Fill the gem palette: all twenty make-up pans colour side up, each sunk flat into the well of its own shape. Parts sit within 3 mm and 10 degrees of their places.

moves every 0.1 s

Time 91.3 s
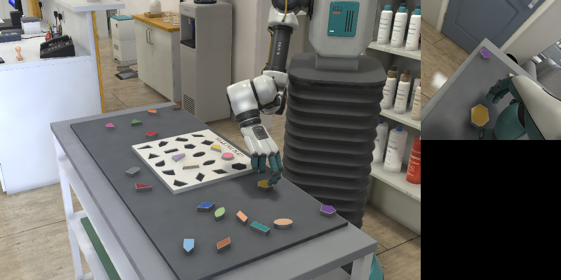C524 R541642510500600500548500412049t516515624i524579625m507579626r490540566l479539559e556618599

R503511502
R503513501
R502511501t499505500i500495500m500495500
R501506501
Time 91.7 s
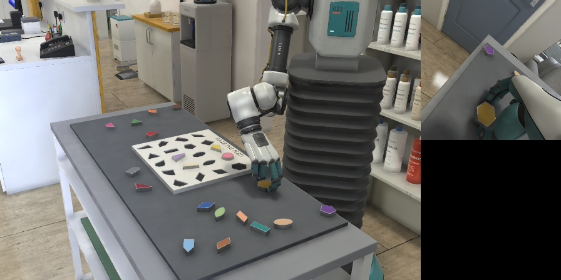C524 R542647511500600500548500412045t515517624i524576625m507577626r490540566l479539559e557619601

R501502501t500505500m500494500
R501501501t500504500i499495500m500494500
Rt500504500
R501499500t500501500i500499500m500499500
Rt501505499i500499500m499498499r500500499
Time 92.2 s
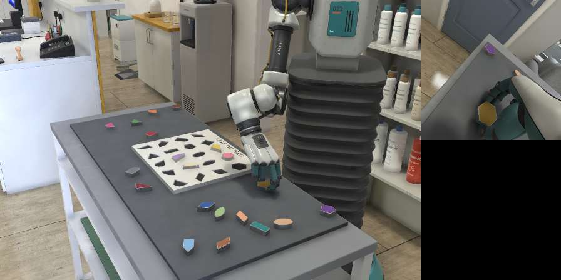C524 R542648511500600500548500412037t515520624i524572625m507572626r490540566l479539559e557619601

Rt501511498i500497499m499495498r500500497l500500497
Rt501514497i499494499m499493498
R501498501m500493498r500500497l501500497
R501495501t500514497i499493499m500492498r500500497l501501498
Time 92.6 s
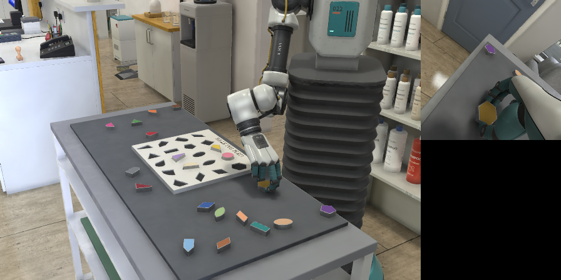C524 R542648511500600500548500412035t515522624i523572625m506571625r490540563l479539557e557619601

R501490501l501501498
R501485500r500500497l500500498
R500483501r500500497l500500498
R497483507
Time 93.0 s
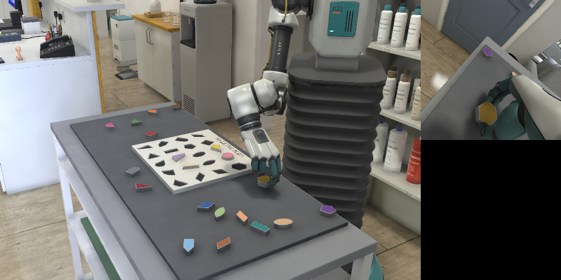C524 R542644511500600500548500412034t515522624i523572625m506571625r491540560l479540554e557619600

R492485516r500501497l500501498
R484488529500499500500
R477490539
R473492546r499501499l500501499
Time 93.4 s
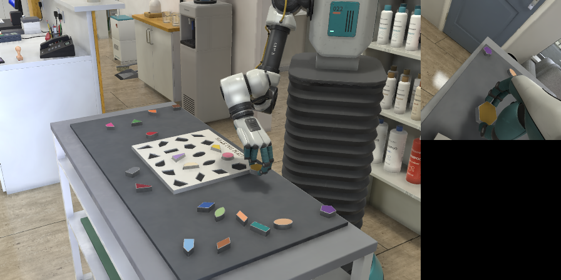C524 R536639520500600500549500413034t515522624i523572625m506571625r491541557l479541552e547620610

R473493546500499500500
R479496538
R486499526r500501499
R495504513
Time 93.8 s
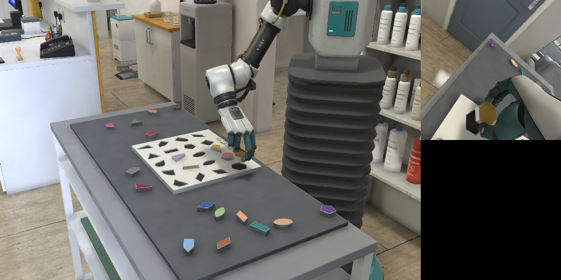C524 R526638536500600499550500413034t515522624i523572625m506571625r490542556l478542551e528615629

R499507504
R501506500
hold
hold
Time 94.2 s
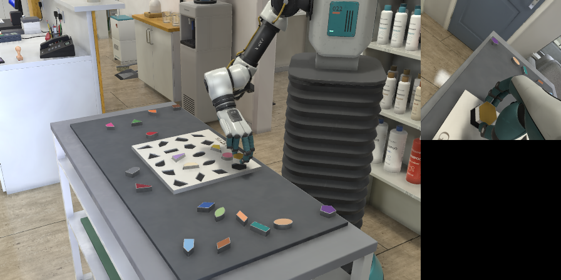C524 R526640537500600499550500413034t515522624i523572625m506571625r490543556l478542551e527614632

hold
R500501500500499500500
R500505500
R500508500
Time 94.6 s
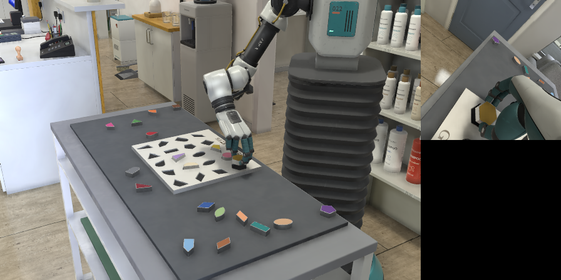C524 R526642537500600500550500414034t515522624i523572625m506571625r490543556l478542551e527614632

R501509500
R501507500
R501505500
R501503500
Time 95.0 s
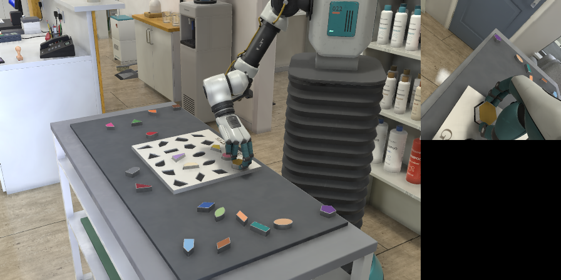C524 R526645537500600500550500414034t515522624i523572625m506571625r490543556l478542551e529615632

R502502500
hold
hold
hold
Rt500507499i500497499m500496499
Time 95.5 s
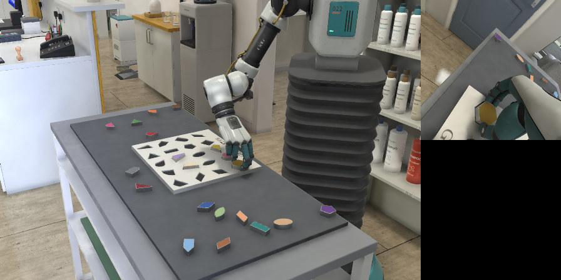C524 R526646537500600499550500414034t515522624i523572625m506571625r490543556l478542551e530616632

R501498500t501500500i500499500m500499500
R501497500t500498500i500502500m500502500
R501495500t500496500i500504500m500504500
R501491500i500504500m500504500
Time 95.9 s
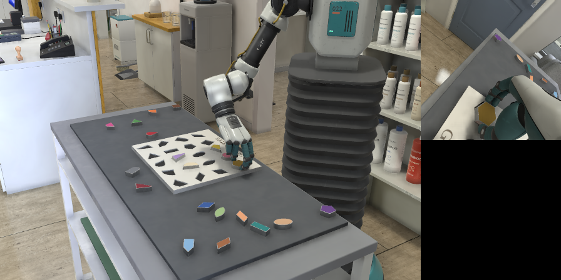C524 R526645537500600500550500414041t515518624i523575625m506574626r490543556l478542551e529616632

R500487499i500503500m500504500r500500501l500500501
R498485495500502500500r500500503l501498503
R495485489500504500500t500501500i500499500m500499500r500498510l501497508
R491487479500507500500t501506500i500498500m500496499r500498508
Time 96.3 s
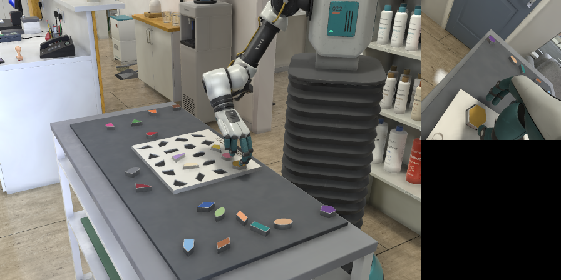C524 R524640534500600499547499412043t515517624i523576625m506576626r490541563l479539557e527614630

R487490469500511500500t500504500i500496500m500496500r500499506
R482493458500515500500t501505500i500498500m500498500r500500501
R477494451500518500500t500499500i500501500r500500501
R475494447500519501500t500505499i500498499m500497499r500500499
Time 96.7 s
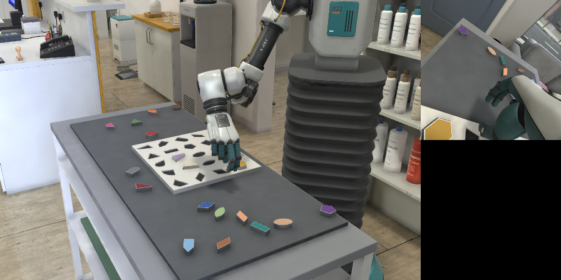C524 R516637517501600500528500404037t515522624i523574625m506573625r490540566l479539559e532615613

R475494447500520501500t500499500i500499500m500499500r500500501
R476495447500520501500
R476497448500519501500r500500501
R478500453499517501500m500501500
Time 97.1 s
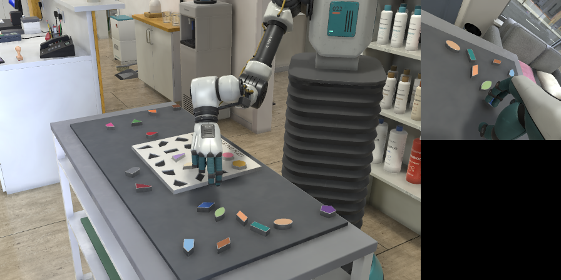C524 R506636496501600501502501400036t515521624i523573625m506572625r490540566l479539559e538608591

R481502461499515501500
R487505472499511501500
R491506481499508502500
R496508490
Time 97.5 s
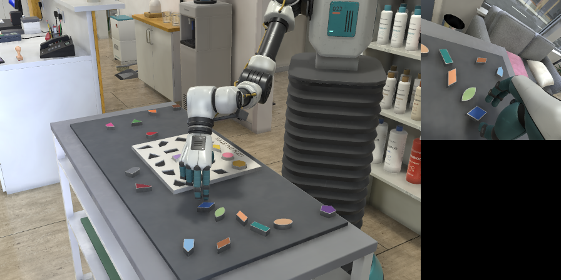C524 R500639485500600500488500401036t515521624i523573625m506573625r490540566l479539559e540600579

R498508497500502501500
R500505501
R501501501
hold
hold
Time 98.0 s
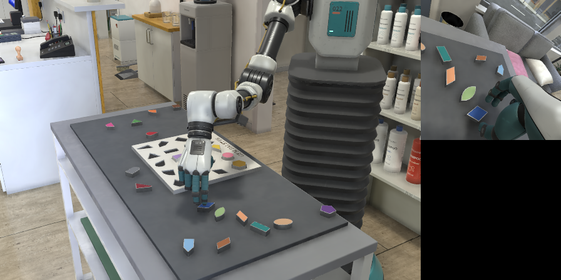C524 R500641485500600500487500401036t515521624i523573625m506573625r490540566l479539559e540600578

hold
hold
hold
R501497501
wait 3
R503501501
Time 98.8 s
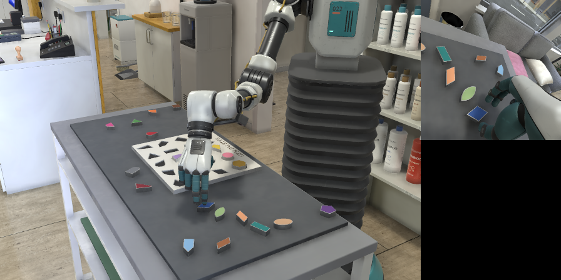C524 R500641485500600500487500401036t515521624i523573625m506573625r490540566l479539559e540600578

R504503501499499500500
R505506501
R505507501500499500500
R504509501
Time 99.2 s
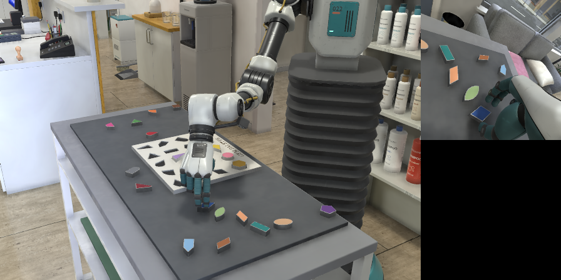C524 R501644485500600500488500401036t515521624i523573625m506573625r490540566l479539559e541601579

R502509500t500504500i500495500m500495500
R501507500i500491500
R501504501t500504500i500495500m500495500
R501501501t500504500i500495500m500495500
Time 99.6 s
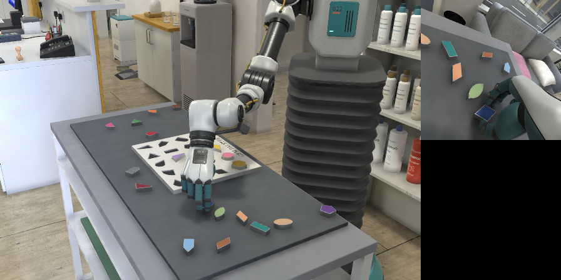C524 R502647485500600500488500401026t515525624i524566625m506568625r490540566l479539559e542601578

Rm500495500
R501499501t500503500
Rm500499499r500500499
Rt501508498i499497499m500497498r500500497l500501498
Rt501514496i499494498m500495497l500500497
Rr500500497l501500497
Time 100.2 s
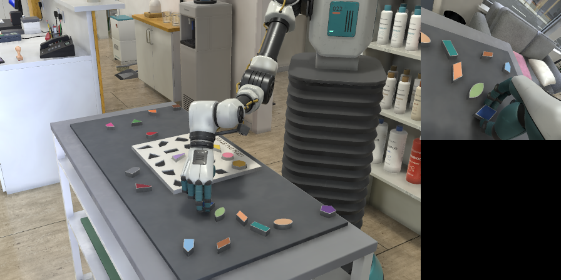C524 R502648485500600500488500401021t515528624i523564625m506565625r490540564l479539557e542601578

R502496501t501513496i499492498m500493498r500500497l501501498
R502492501t501513497r500500497l501501498
R501488500r500500497l500500498
R501484500r500500497l500500498
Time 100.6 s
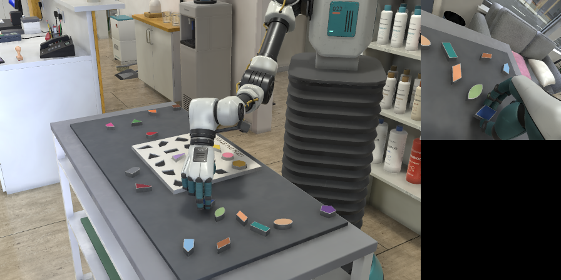C524 R502645485500600500488500401021t515528624i523563625m507564625r490540560l479540554e542601579

R501482503500501500500
R503483509500503500500i499493498r500501497l500501498
R505485519500508500500
R507488529500513500500
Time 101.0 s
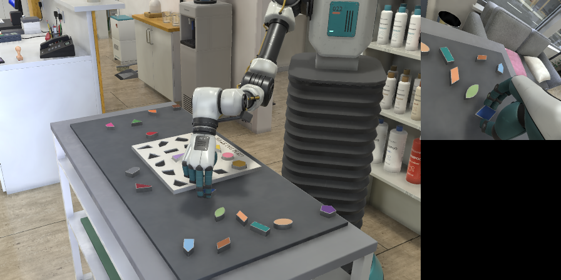C524 R503639489500600500481500402021t515528624i523563625m507564625r491541557l479541552e542604582

R509491540500518500500m499494498r499501499l500501499
R512492550500523500500
R513493556500527500500
R513494558501528500500r500501499
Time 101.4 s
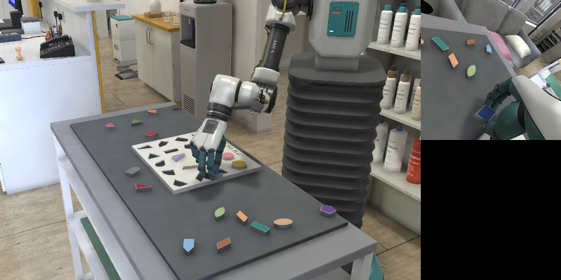C524 R507637509500600499450499413021t515528624i523564625m506564625r490542557l478542551e547615597

R512495555501526500500
R511497548501523500500
R509500538501518500500
R507503527501513500500
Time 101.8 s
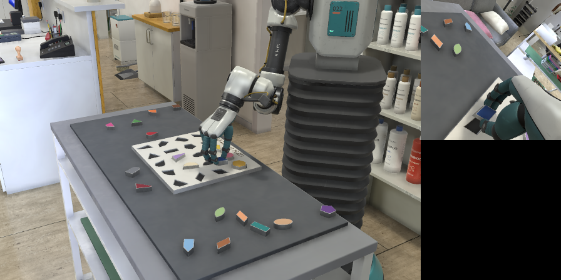C524 R511637527500600499427499431021t515528624i523564625m506564625r490542556l478542551e555622610

R504506516501508500500
R502509507
R501508502
hold
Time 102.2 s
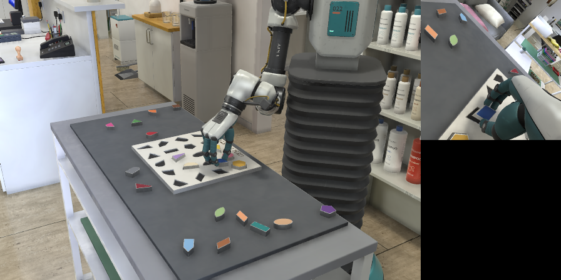C524 R511640530500600500424500435021t515528624i523564625m506564625r490542556l478542551e558623614

hold
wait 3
R501499499
hold
hold
